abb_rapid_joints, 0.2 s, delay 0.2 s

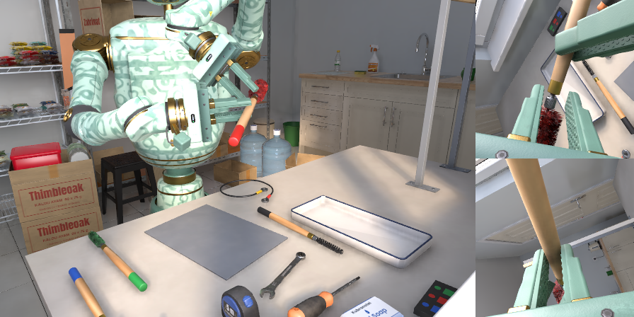R joints 63 5 -42 62 136 -60 44, 605 104 340, 9 99 6, -20 7 -98, 15. L joints 142 -1 -133 93 -113 98 11, 553 123 363, 47 57 -68, -38 -56 -74, 24. Torso joints 304. Base. Camera 1294 -78 462, -93 22 -31, 24 97 -2
T_ROB_R: MoveAbsJ [63.4,4.9,-41.8,62.3,135.5,-59.7,43.7], vmax, fine, tool0;
T_ROB_R: g_MoveTo 14.9;
T_ROB_L: MoveAbsJ [141.8,-0.8,-133.1,93.4,-112.8,98.0,11.4], vmax, fine, tool0;
T_ROB_L: g_MoveTo 24.2;
Set_torso [304.2];
Set_base [0.0,0.0,0.0];

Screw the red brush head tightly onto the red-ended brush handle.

T_ROB_R: MoveAbsJ [63.5,4.8,-41.9,62.1,135.4,-59.6,43.6], vmax, fine, tool0;
T_ROB_R: g_MoveTo 0.0;
T_ROB_L: MoveAbsJ [140.9,6.2,-129.8,94.0,-110.4,94.0,9.2], vmax, fine, tool0;
